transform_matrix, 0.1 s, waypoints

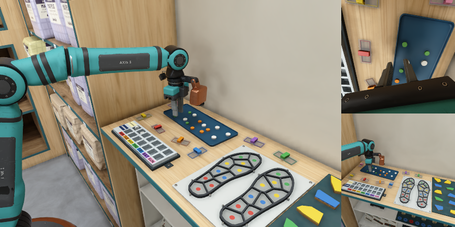R 779 -59 52, 0 0 -100, 91 41 0, 27. Camera 327 -867 523, 41 79 -46, 87 -49 -7
matrix: -0.410 0.912 -0.001 0.779 0.912 0.410 0.001 -0.059 0.002 -0.001 -1.000 0.052; gripper: 0.027

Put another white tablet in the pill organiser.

matrix: -0.401 0.916 0.002 0.841 0.916 0.401 0.002 -0.058 0.001 0.002 -1.000 0.045
